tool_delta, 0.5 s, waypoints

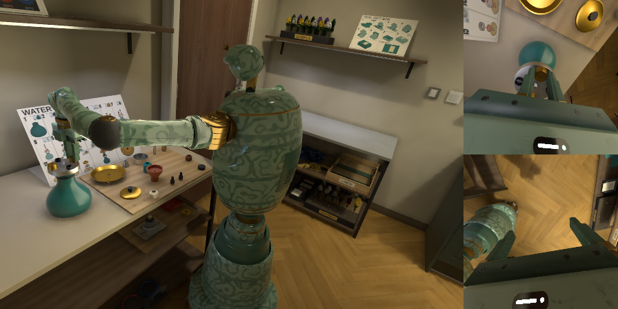R 327 542 1560, 0 100 0, 54 0 84, 110. L -519 510 865, 0 100 0, 90 0 -43, 25. Base. Camera 716, 6 44 89, 99 -13 0

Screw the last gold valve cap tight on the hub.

R500500500 L499500500500500581475 B500500500
